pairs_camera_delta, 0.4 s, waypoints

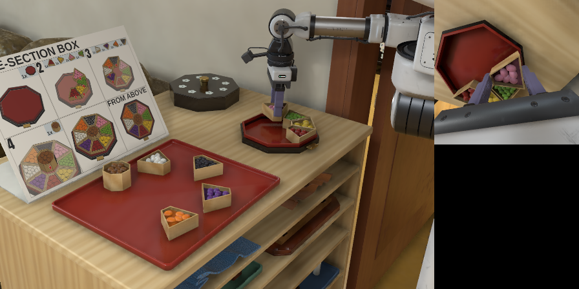R 158 -100 1449, -2 89 46, -3 -46 89, 57. Base. Camera 630, 1 -89 -46

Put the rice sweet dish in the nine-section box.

position x=+1 y=+15 z=+10 rotation rx=+0.1 ry=+0.0 rz=+0.1 grip=-4 | base forward=+0 left=+0 turn_left=+0.0
